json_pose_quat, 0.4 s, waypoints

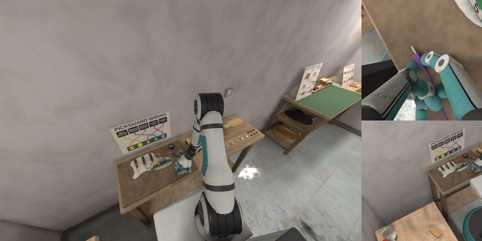R 410 14 872, -6 53 -85, 9 -84 -53, 38, tips 0 28 100, 10 -3 149, 16 21 108, -16 22 108, -12 -3 149. Base. Camera 20 154 1742, 69 -28 -67, -38 -93 0
{"arm": {"position": [0.410, 0.014, 0.872], "rotation": [0.274, -0.960, -0.052, 0.015], "gripper": 0.038, "thumb": [0.000, 0.028, 0.100], "index": [0.010, -0.003, 0.149], "middle": [0.016, 0.021, 0.108], "ring": [-0.016, 0.022, 0.108], "little": [-0.012, -0.003, 0.149]}, "base": [0.000, 0.000, 0.000]}

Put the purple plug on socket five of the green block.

{"arm": {"position": [0.410, 0.014, 0.887], "gripper": 0.039, "index": [-0.005, 0.000, 0.140], "middle": [0.016, 0.022, 0.108], "little": [0.001, -0.001, 0.143]}}
